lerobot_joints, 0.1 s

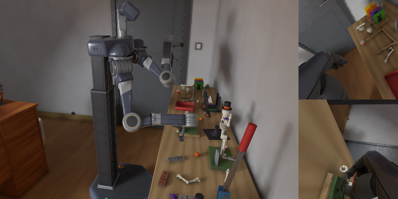R joints 52 37 -72 73 93 -95 -159, 422 -99 39, 31 70 -64, -91 41 0, 1, tips 15 35 124, 16 58 126, 7 44 72, -10 40 64, -21 39 57. L joints -31 70 39 125 -101 -109 4, 312 345 330, 6 -5 -100, 5 -100 6, 96, tips 15 12 123, 21 -106 124, 4 -106 125, -13 -107 122, -28 -104 102. Torso joints 606. Base. Camera 411 -1251 648, -16 92 -35, 99 17 1
{"right_j1.pos": 52.1, "right_j2.pos": 37.0, "right_j3.pos": -71.6, "right_j4.pos": 73.2, "right_j5.pos": 93.4, "right_j6.pos": -94.6, "right_j7.pos": -159.2, "right_grip.pos": 2, "right_thumb_x.pos": 14.7, "right_thumb_y.pos": 34.7, "right_thumb_z.pos": 124.4, "right_index_x.pos": 15.9, "right_index_y.pos": 58.4, "right_index_z.pos": 125.6, "right_middle_x.pos": 6.6, "right_middle_y.pos": 44.0, "right_middle_z.pos": 71.7, "right_ring_x.pos": -9.7, "right_ring_y.pos": 40.0, "right_ring_z.pos": 63.8, "right_little_x.pos": -21.1, "right_little_y.pos": 39.3, "right_little_z.pos": 57.5, "left_j1.pos": -31.0, "left_j2.pos": 69.6, "left_j3.pos": 39.4, "left_j4.pos": 125.3, "left_j5.pos": -101.3, "left_j6.pos": -108.6, "left_j7.pos": 4.1, "left_grip.pos": 100, "left_thumb_x.pos": 15.0, "left_thumb_y.pos": 12.0, "left_thumb_z.pos": 123.1, "left_index_x.pos": 21.1, "left_index_y.pos": -105.6, "left_index_z.pos": 124.2, "left_middle_x.pos": 4.0, "left_middle_y.pos": -106.2, "left_middle_z.pos": 125.3, "left_ring_x.pos": -12.6, "left_ring_y.pos": -106.9, "left_ring_z.pos": 121.5, "left_little_x.pos": -28.2, "left_little_y.pos": -104.4, "left_little_z.pos": 102.2, "t1.pos": 606.3, "forward.pos": 0.0, "left.pos": 0.0, "turn_left.pos": 0.0}

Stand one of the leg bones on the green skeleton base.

{"right_j1.pos": 57.1, "right_j2.pos": 35.5, "right_j3.pos": -73.6, "right_j4.pos": 80.0, "right_j5.pos": 92.8, "right_j6.pos": -96.2, "right_j7.pos": -155.7, "right_grip.pos": 0, "right_thumb_x.pos": 16.6, "right_thumb_y.pos": 44.6, "right_thumb_z.pos": 121.7, "right_index_x.pos": 17.7, "right_index_y.pos": 48.7, "right_index_z.pos": 122.8, "right_middle_x.pos": 6.6, "right_middle_y.pos": 44.0, "right_middle_z.pos": 68.7, "right_ring_x.pos": -9.8, "right_ring_y.pos": 40.0, "right_ring_z.pos": 60.8, "right_little_x.pos": -20.1, "right_little_y.pos": 38.8, "right_little_z.pos": 56.3, "left_j1.pos": -31.0, "left_j2.pos": 69.6, "left_j3.pos": 39.4, "left_j4.pos": 125.5, "left_j5.pos": -101.3, "left_j6.pos": -108.6, "left_j7.pos": 4.0, "left_grip.pos": 100, "left_thumb_x.pos": 15.0, "left_thumb_y.pos": 11.9, "left_thumb_z.pos": 123.1, "left_index_x.pos": 21.1, "left_index_y.pos": -105.6, "left_index_z.pos": 124.2, "left_middle_x.pos": 4.0, "left_middle_y.pos": -106.2, "left_middle_z.pos": 125.3, "left_ring_x.pos": -12.6, "left_ring_y.pos": -106.9, "left_ring_z.pos": 121.5, "left_little_x.pos": -28.2, "left_little_y.pos": -104.4, "left_little_z.pos": 102.2, "t1.pos": 606.9, "forward.pos": 0.2, "left.pos": 0.0, "turn_left.pos": 0.0}
